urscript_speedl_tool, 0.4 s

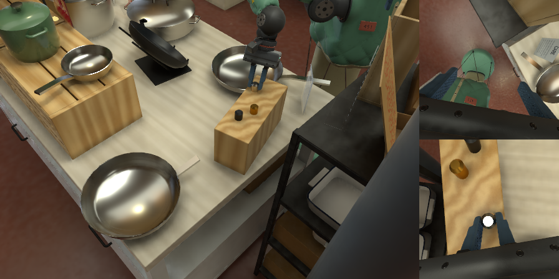R 149 759 872, -18 91 -38, -91 0 42, 25. L 630 565 1029, 0 100 0, -100 0 2, 110. Camera 950, 0 77 64, 100 1 0

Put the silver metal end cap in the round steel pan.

speedl(in_tool([0.037, 0.001, -0.080, 0.00, 0.00, 0.00]), a=5) # right
rq_move(254) # right
speedl(in_tool([0.000, 0.000, 0.000, 0.00, 0.00, 0.00]), a=5) # left
rq_move(0) # left
